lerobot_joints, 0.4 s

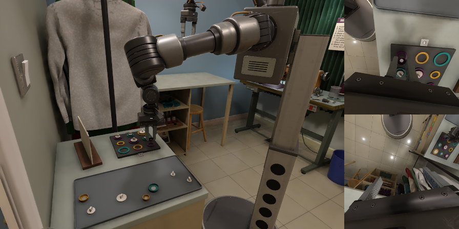R joints 153 -4 -135 100 -27 54 -160, 456 -24 489, 0 0 -100, 0 100 0, 110. L joints 73 55 -104 108 -66 -18 100, 416 373 53, 0 0 -100, 66 75 0, 21. Torso joints 898. Base. Camera -74 1021 504, 47 -80 -38, -85 -52 3
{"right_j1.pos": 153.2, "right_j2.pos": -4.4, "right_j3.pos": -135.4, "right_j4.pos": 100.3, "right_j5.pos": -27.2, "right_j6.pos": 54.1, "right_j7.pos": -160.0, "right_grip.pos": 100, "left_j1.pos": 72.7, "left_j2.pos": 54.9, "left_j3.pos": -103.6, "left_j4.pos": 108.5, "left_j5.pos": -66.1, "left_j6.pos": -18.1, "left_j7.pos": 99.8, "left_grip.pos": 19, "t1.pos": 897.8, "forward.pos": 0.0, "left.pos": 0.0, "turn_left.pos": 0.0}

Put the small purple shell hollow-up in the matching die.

{"right_j1.pos": 153.1, "right_j2.pos": -4.4, "right_j3.pos": -135.4, "right_j4.pos": 100.3, "right_j5.pos": -27.2, "right_j6.pos": 54.0, "right_j7.pos": -160.0, "right_grip.pos": 100, "left_j1.pos": 71.5, "left_j2.pos": 53.8, "left_j3.pos": -105.5, "left_j4.pos": 105.9, "left_j5.pos": -62.9, "left_j6.pos": -18.7, "left_j7.pos": 97.9, "left_grip.pos": 15, "t1.pos": 898.5, "forward.pos": 0.1, "left.pos": 0.0, "turn_left.pos": 0.0}
